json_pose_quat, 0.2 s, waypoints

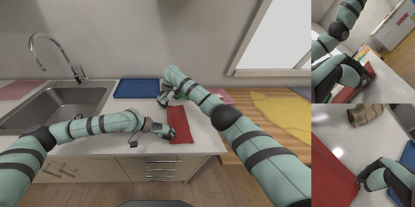R 596 -61 931, 0 -42 -91, 0 91 -42, 0, tips 13 37 103, 18 46 105, 3 44 103. L 388 -61 933, 0 -42 -91, 0 91 -42, 0, tips 14 -37 103, 18 -47 105, 3 -46 104. Base. Head 0 35. Camera 153 0 1365, 73 0 -68, 0 -100 0
{"right": {"position": [0.596, -0.061, 0.931], "rotation": [0.002, -0.001, -0.977, 0.214], "gripper": 0.000, "thumb": [0.013, 0.037, 0.103], "index": [0.018, 0.046, 0.105], "middle": [0.003, 0.044, 0.103]}, "left": {"position": [0.388, -0.061, 0.933], "rotation": [0.000, -0.001, -0.977, 0.215], "gripper": 0.000, "thumb": [0.014, -0.037, 0.103], "index": [0.018, -0.047, 0.105], "middle": [0.003, -0.046, 0.104]}, "base": [0.000, 0.000, 0.000], "head": [0.000, 0.611]}

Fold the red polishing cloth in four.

{"right": {"position": [0.596, -0.054, 0.928], "rotation": [-0.002, -0.002, -0.975, 0.223], "thumb": [0.017, 0.062, 0.089], "index": [0.016, 0.026, 0.095], "middle": [0.004, 0.039, 0.100]}, "left": {"position": [0.387, -0.053, 0.929], "rotation": [0.003, -0.001, -0.975, 0.224], "thumb": [0.016, -0.062, 0.088], "index": [0.016, -0.028, 0.096], "middle": [0.004, -0.038, 0.100]}}
